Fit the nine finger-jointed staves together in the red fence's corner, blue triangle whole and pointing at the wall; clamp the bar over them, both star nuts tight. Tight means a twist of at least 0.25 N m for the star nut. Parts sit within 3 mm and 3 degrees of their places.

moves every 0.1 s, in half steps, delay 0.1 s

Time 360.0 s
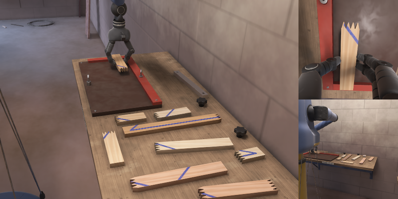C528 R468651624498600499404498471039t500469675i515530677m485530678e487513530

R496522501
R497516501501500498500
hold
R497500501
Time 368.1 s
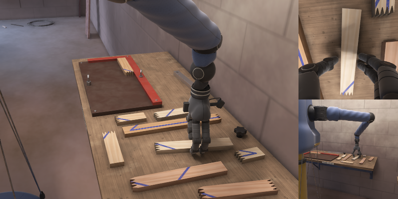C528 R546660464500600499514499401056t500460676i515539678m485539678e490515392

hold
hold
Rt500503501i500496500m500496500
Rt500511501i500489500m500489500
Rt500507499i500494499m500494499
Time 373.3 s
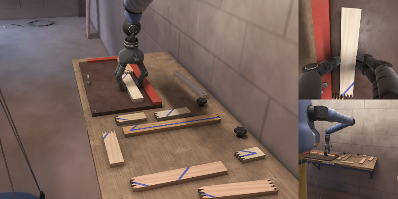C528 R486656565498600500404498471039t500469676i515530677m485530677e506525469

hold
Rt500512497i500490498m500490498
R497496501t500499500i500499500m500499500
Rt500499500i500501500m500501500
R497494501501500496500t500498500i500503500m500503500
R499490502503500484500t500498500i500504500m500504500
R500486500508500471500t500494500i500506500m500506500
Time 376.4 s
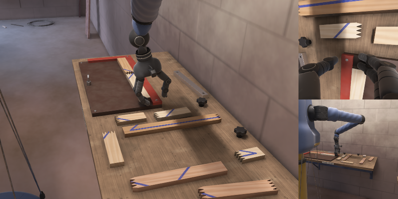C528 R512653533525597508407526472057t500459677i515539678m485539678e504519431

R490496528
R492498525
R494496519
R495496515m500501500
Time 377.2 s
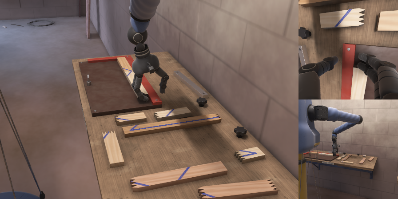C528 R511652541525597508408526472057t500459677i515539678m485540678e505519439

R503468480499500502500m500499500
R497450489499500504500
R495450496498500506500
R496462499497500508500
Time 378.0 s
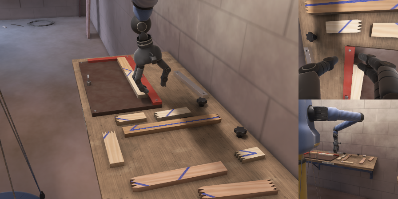C528 R511642537520598507407522472057t500459677i515539678m485539678e505512434

R500498487499506502500
R501496471499512502500
R506496449499520502500
R510496427499530504500
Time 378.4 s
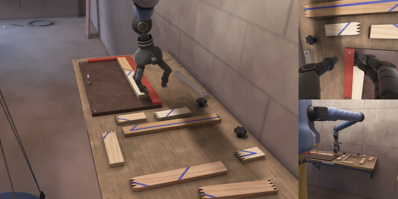C528 R512642534520598506405521476057t500459677i515539678m485539678e504512432

R513494405498538506500e482500427
R518494390498544506500
R518494382500548506500e470500406
R518496377500550506500e462502399
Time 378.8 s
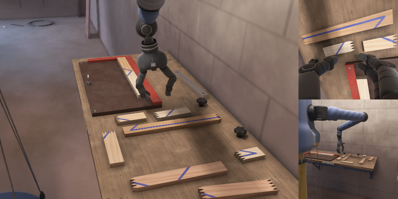C528 R515641515517599500401517502057t500459677i515539678m485539678e500511416

R520492378500550506500e459502402
R520492378499550508500e456502405
R518494377502550507500e450506403
R518492377503550505500e444502403
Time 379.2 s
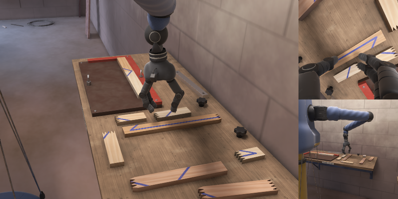C528 R519641488511599496408511538057t500459677i515539678m485539678e492512395

R518494377503550505500e442506409
R520490378504550506500e437506410
R520492378504550506500e437506418
R518496377504550506500e436510426
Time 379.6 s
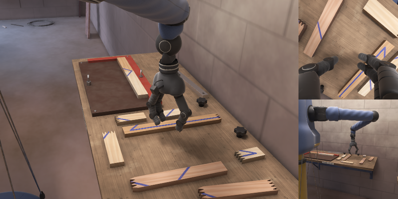C528 R525639458504600497432505573057t500459677i515539678m485539678e475512369

R517498379505548504500e436510426
R517500386503546503500
R513516403504538501500
R509532429502528501500
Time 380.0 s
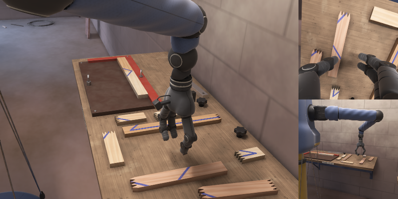C528 R528640435500600500458500591057t500459677i515539678m485539678e464513358

R503536459500518500500
R501530485
R499516497
R497502501501500498500
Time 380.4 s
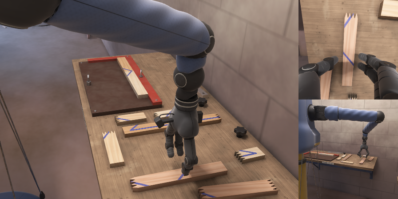C528 R530647424499600501472499596057t500459677i515539678m485539678e461516354

hold
R496496501
hold
hold
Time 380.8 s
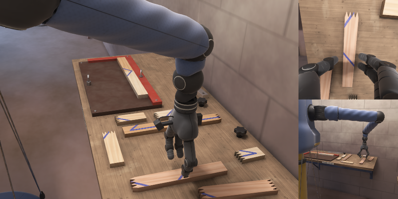C528 R530648424500600501472499596057t500459677i515539678m485539678e460516354

R499496504
hold
hold
hold
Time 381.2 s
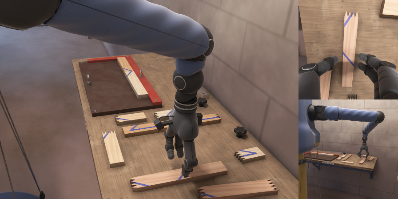C528 R530648425500600501472499596057t500459677i515539678m485539678e460516354

R497504501
R499514502
R501524504
R499532504
R497536501
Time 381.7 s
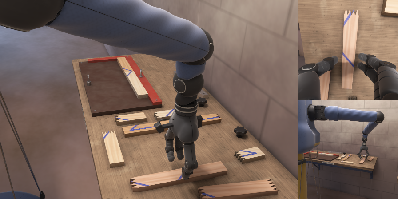C528 R531652425500600501472499596057t500459677i515539678m485539678e462517355

R498532499
R498524499e511502510
R497516501
R497506501
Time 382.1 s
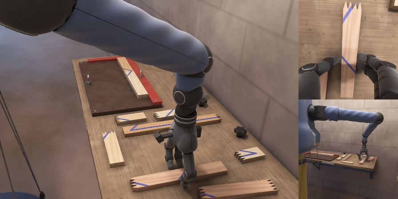C528 R531659425500600501472499596057t500459677i515539678m485539678e464519357

hold
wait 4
Rt500500499
R496498499
hold
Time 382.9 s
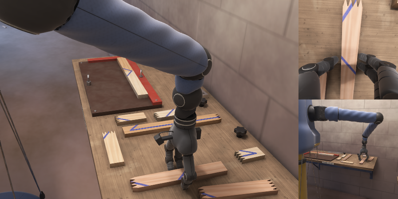C528 R531660425500600501472499596057t500460677i515539678m485539678e464519357

hold
Rt500500501
Rt500503501i500496500m500496500
Rt500511501i500489500m500489500
Rt500511497i500491498m500491498
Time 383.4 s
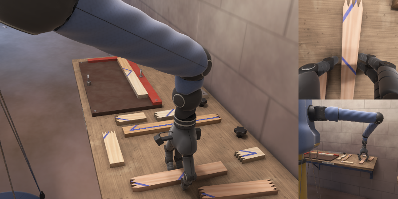C528 R531661425500600501472499596056t500460677i515538678m485538678e464519357

Rt500523493i500483496m500483496
Rt500528489i500478493m500478493
Rt500528490i500477493m500477493
R497494501t500528490i500476493m500477493
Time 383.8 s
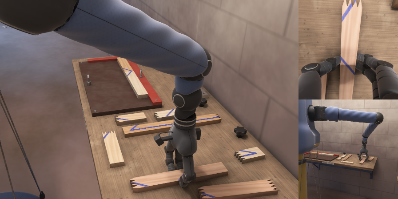C528 R531661425500600501472499596039t500469675i515530677m485530677e464519357

R497480501i500477493
R497462503t500527490i500478493m500478493
R489436513
R476422528t500526491i500479494m500479494
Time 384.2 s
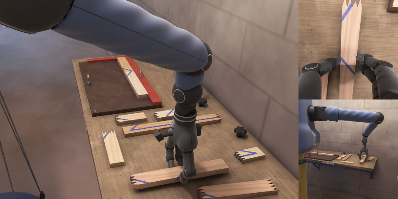C528 R530656425500600501472499596039t500469675i515530677m485530677e463518356

R452440556
R431468587499498502500e518496516
R424486607499490502500e535496533
R430494614500484500500e544500544
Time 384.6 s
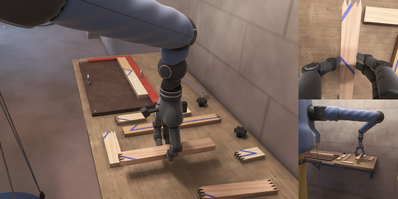C528 R519645439500600501470499596039t500469675i515530677m485530677e462516355

R438496616500474500500t500524492i500480494m500480494e553502556
R443496620501466503500e561502569
R448496624501462503500e566500579
R450496625502462501500m500481494
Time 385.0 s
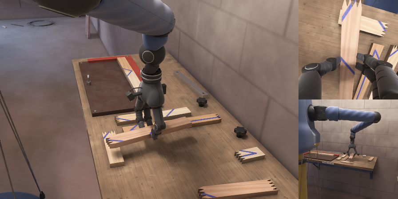C528 R506645464500600501451499587039t500469676i515530677m485530677e474515368

R451496623500462500500
R451496623500460500500e564500604
R450496625502460501500
R452496625502460501500
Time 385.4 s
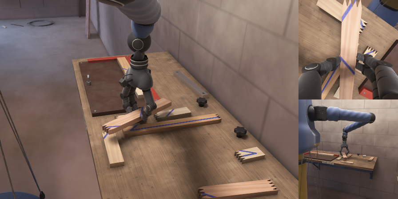C528 R496645491500600501428499569039t500469676i515530677m485530677e489516389

R450498625502460501500e550508616
R452494625500460500500e547502625
R452494623500462500500e539504629
R452494625502462501500e531506628
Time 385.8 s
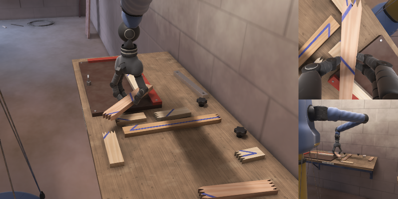C528 R486645518499600501411499545039t500469676i515530677m485530677e500516416

R451498623502460501500t500523492i500481494e524506630
R451496621500460500500
R451496623500460500500
R450494625502460501500
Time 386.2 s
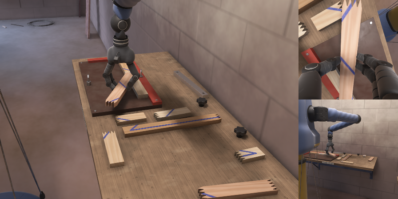C528 R475645547499600500401499513039t500469676i515530677m485530677e507517454

R452496623502462501500e496500632
R452496623502462501500
R454496626503462499500
R456498625501466498500
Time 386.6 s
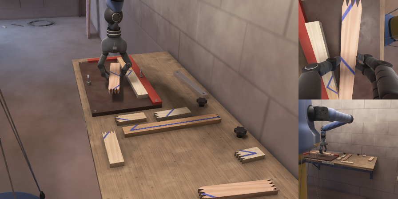C528 R466645571498600500401498487039t500469676i515530677m485530677e506517476

R466496626501476498500e471504625
R479496626502486501500e466502613
R489498616502492501500
R495502597
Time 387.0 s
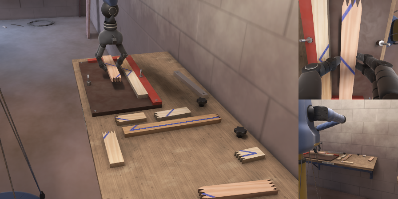C528 R460645601498600499404498471039t500469676i515530677m485530677e498518508

R497516565
R501516536
R499512515
hold
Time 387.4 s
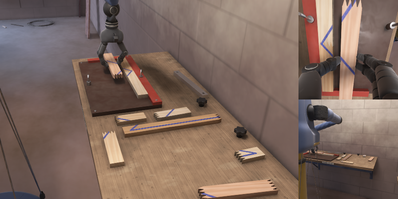C528 R460648610498600499404498471039t500469676i515530677m485530677e494521516

hold
hold
R498504499
R499514497
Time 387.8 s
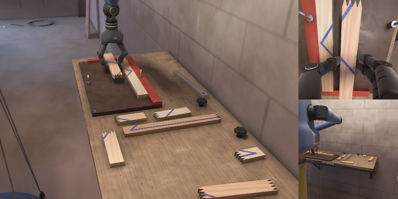C528 R460649611498600500404498471039t500469676i515530677m485530677e494521516

R499522496
R499524497
R498522499503498499500
R496516501
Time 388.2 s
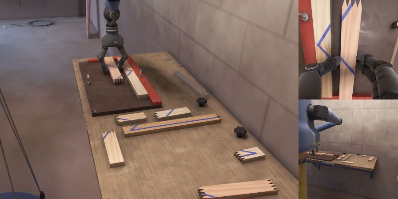C528 R460654610498600500404498471039t500469676i515530677m485530677e494524516

R496508501500500500500
hold
hold
hold
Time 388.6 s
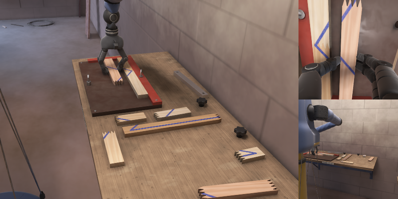C528 R460656610498600500404499470039t500469676i515530677m485530677e494526516

Rt500512497i500490497m500490497
R497496501t500499500i500499500m500499500
R497494501t500499500i500501500m500501500
R497494501501500498500t500498500i500503500m500503500
R499492502503500484500t500498500i500504500m500504500
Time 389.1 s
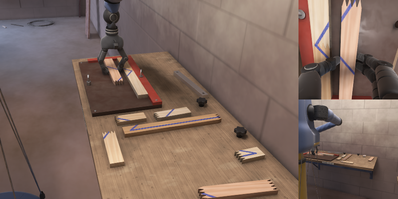C528 R460655610498600501404499470042t500466676i515531678m485531678e494526516

R502488501508502469500t500494500i500507500m500507500e493476521
R501486503510502463500
R507486504509500467500
R518490508505500479500
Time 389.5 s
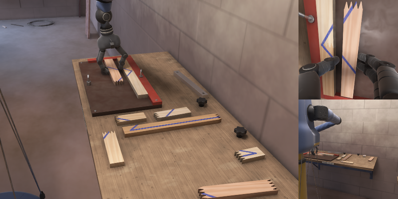C528 R461654610516599506406517472053t500462676i515537678m485537678e493522520

R528496510
R531498508
R525498506
R517498506
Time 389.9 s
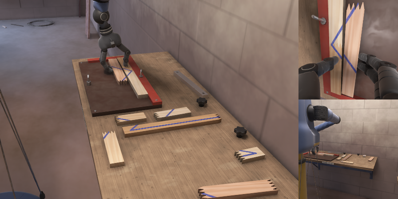C528 R467653612525597508408526472056t500460676i515539678m485539678e492520521

R507498504
R492494499i500497500m500497500
R478488497i500496500m500496500
R476468496499500502500i500496500m500496500
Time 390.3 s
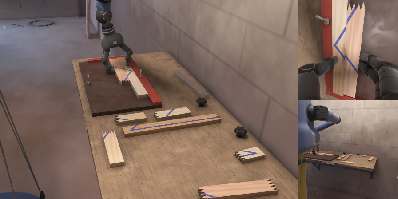C528 R469652612525597508408526472059t500460676i515541678m485542678e492520521

R484450497499500504500i500499500m500499500e504466495
R492448497498500506500t500499501
R496464501497500508500
R499480502
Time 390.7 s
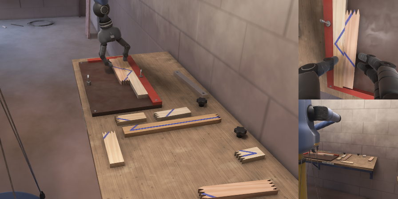C528 R466644611523597507407524472056t500460676i515538678m485539678e493514520

hold
hold
hold
R497496484
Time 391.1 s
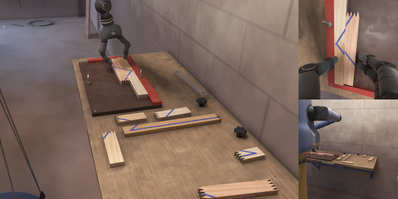C528 R466642611520598507406521472057t500459677i515538678m485539678e493513519

R499496466
R504496438499500502500
R508498414499500504500
R509496391498500506500
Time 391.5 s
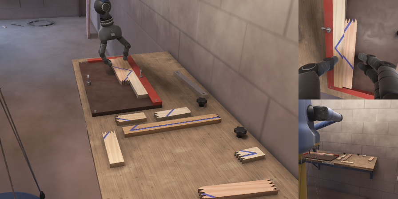C528 R466642604520598507406521472057t500459677i515538678m485539678e496512513

R508496376498500506500
R508496370498500506500
R510496370496500505500
R510496370496502505500e519484380
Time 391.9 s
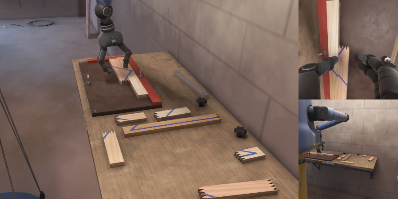C528 R469641579516598506406518472057t500459677i515539678m485539678e504512489

R510496370496502505500e514480376
R510494370496500505500e508488368
R510494368496500507500e502496355
R508496370497500508500e494502355
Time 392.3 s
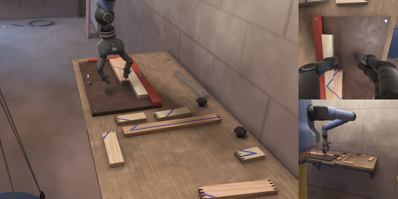C528 R471640550513599505405514472057t500459677i515539678m485539678e507509462

R510494370498502506500e486494354
R510496370496502505500
R510494370496500505500
R508496370498500506500e455500339
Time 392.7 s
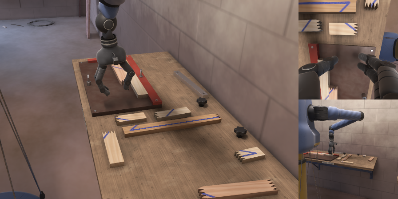C528 R474640522509600504404510473057t500459677i515539678m485539678e504508430

R510496370498500506500e446498347
R509494372496500505500e437502353
R510494377496502505500e429504358
R508496376496502505500e419504357
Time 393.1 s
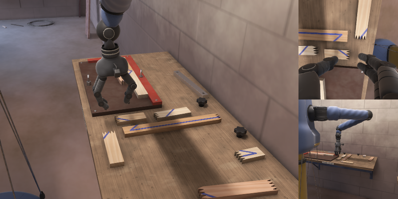C528 R476639494505600503404506472057t500459677i515539678m485539678e493507397

R510494377498500506500e409510362
R508496374496500505500e404512371
R506502374496500505500e397520379
R507512391e410520404
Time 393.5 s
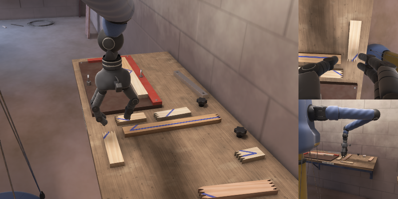C528 R479639467501600501404502472057t500459677i515539678m485539678e474509368

R504532411497502501500e428520432
R505538447497502501500e458524461
R501536477e484524486
R500522494e495516496
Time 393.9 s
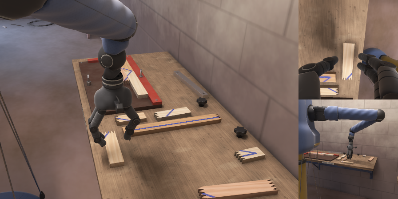C528 R480645447499600501404499473057t500459677i515539678m485539678e458514352

hold
hold
hold
R497506501
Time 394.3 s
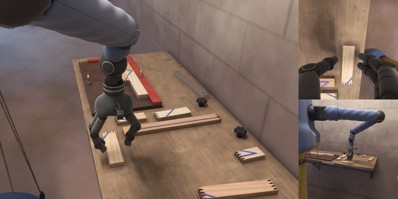C528 R480648446499600500404499473057t500459677i515539678m485539678e458515352

R497516501
R499526502
R500532500
R498534499e498524499
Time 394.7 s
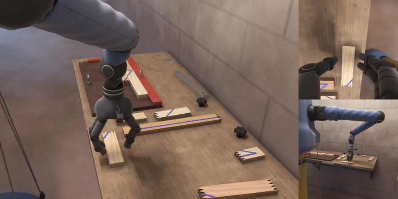C528 R480652446499600500404499473057t500459677i515539678m485539678e460516353

R496532501
R496526501
R497518501
R497510501
